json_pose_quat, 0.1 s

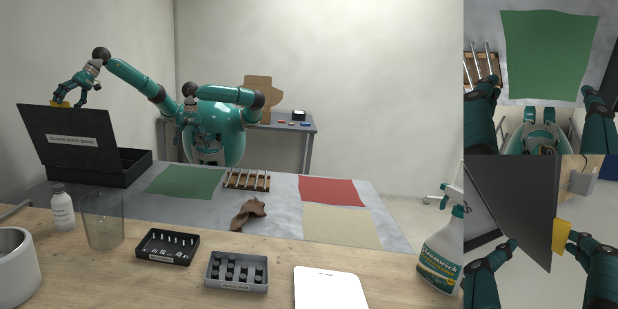R 702 -417 368, 53 -39 -75, 82 0 57, 77, tips 0 -47 146, 12 47 147, -12 48 147. L 506 17 186, 0 0 -100, 0 -100 0, 126, tips 0 75 145, 12 -74 147, -12 -74 147. Base. Camera 1723 395 621, -92 -15 -36, -17 99 3
{"right": {"position": [0.702, -0.417, 0.368], "rotation": [0.343, 0.703, 0.619, 0.073], "gripper": 0.077, "thumb": [0.000, -0.047, 0.146], "index": [0.012, 0.047, 0.147], "middle": [-0.012, 0.048, 0.147]}, "left": {"position": [0.506, 0.017, 0.186], "rotation": [0.000, -1.000, 0.000, -0.001], "gripper": 0.126, "thumb": [0.000, 0.075, 0.145], "index": [0.012, -0.074, 0.147], "middle": [-0.012, -0.074, 0.147]}, "base": [0.000, 0.000, 0.000]}

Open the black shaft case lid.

{"right": {"position": [0.705, -0.417, 0.363], "rotation": [0.345, 0.703, 0.619, 0.066], "gripper": 0.075, "thumb": [0.000, -0.046, 0.145], "index": [0.012, 0.046, 0.147], "middle": [-0.012, 0.044, 0.147]}, "left": {"position": [0.507, 0.017, 0.186]}}
